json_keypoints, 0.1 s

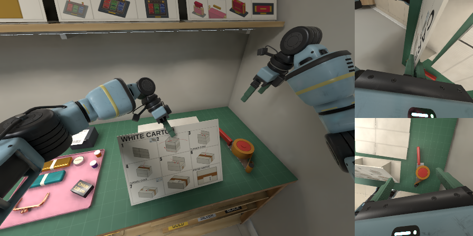R 596 -344 368, 27 15 -95, 51 -86 1, 110. L 517 -4 241, -37 -48 -79, 85 17 -50, 3. Base. Camera 136 -5 624, 78 -4 -62, -6 -100 0
{"right": {"points": [563.9, -362.2, 482.1, 563.5, -287.9, 367.7, 629.5, -399.9, 368.6]}, "left": {"points": [561.9, 53.4, 335.8, 527.0, -2.5, 234.9, 507.5, -6.4, 246.3]}, "base": [0.0, 0.0, 0.000]}

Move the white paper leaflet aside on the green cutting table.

{"right": {"points": [564.2, -362.3, 482.0, 563.7, -288.0, 367.5, 629.7, -400.0, 368.3]}, "left": {"points": [562.4, 53.3, 335.2, 526.2, -2.9, 235.0, 509.2, -6.3, 245.1]}, "base": [-0.1, 0.1, 0.000]}
